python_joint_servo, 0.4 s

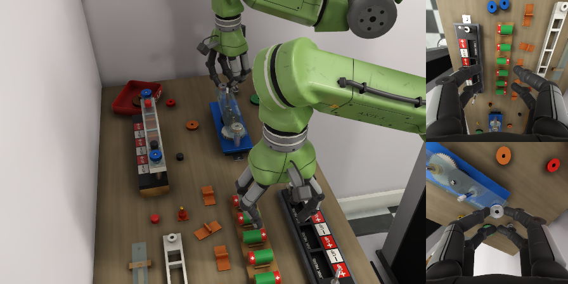R joints 18 -5 12 100 129 135 167, 410 -305 90, 0 0 -100, 56 -83 0, 20, tips 18 -17 147, 18 18 147, -18 7 144, -18 -9 144. L joints -5 -22 50 82 125 142 -50, 426 165 150, 0 0 -100, 100 0 0, 55, tips 18 36 146, 18 -36 146, -18 -36 147, -18 36 146. Torso joints 834. Base. Camera 587 585 683, -11 -74 -66, -98 17 -3
right.servo_j([0.316, -0.083, 0.204, 1.738, 2.257, 2.362, 2.922])
right.gripper.move(0.020)
right.move_thumb(0.018, -0.017, 0.147)
right.move_index(0.018, 0.018, 0.147)
right.move_middle(-0.018, 0.007, 0.144)
right.move_ring(-0.018, -0.009, 0.144)
left.servo_j([-0.095, -0.389, 0.879, 1.425, 2.177, 2.472, -0.870])
left.gripper.move(0.055)
left.move_thumb(0.018, 0.036, 0.146)
left.move_index(0.018, -0.036, 0.146)
left.move_middle(-0.018, -0.036, 0.147)
left.move_ring(-0.018, 0.036, 0.146)
torso.move(0.834)
base.move(0.000, 0.000, 0.000)

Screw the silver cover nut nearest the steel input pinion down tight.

right.servo_j([0.324, -0.083, 0.229, 1.709, 2.267, 2.348, 2.622])
right.gripper.move(0.023)
right.move_thumb(0.018, -0.020, 0.147)
right.move_index(0.018, 0.020, 0.147)
right.move_middle(-0.018, 0.009, 0.143)
right.move_ring(-0.018, -0.011, 0.143)
left.gripper.move(0.056)
left.move_thumb(0.018, 0.035, 0.146)
